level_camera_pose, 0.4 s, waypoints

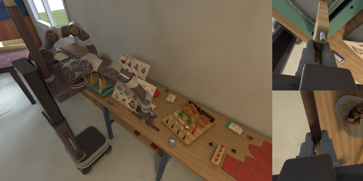R 69 859 648, -1 100 1, 66 0 75, 15. L -344 805 1115, -1 100 0, 99 1 -14, 16. Base. Camera 993, 0 65 76, 100 0 0
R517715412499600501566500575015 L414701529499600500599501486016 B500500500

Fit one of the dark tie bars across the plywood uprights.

R517715412499600501566500575000 L420703530499600500581501441000
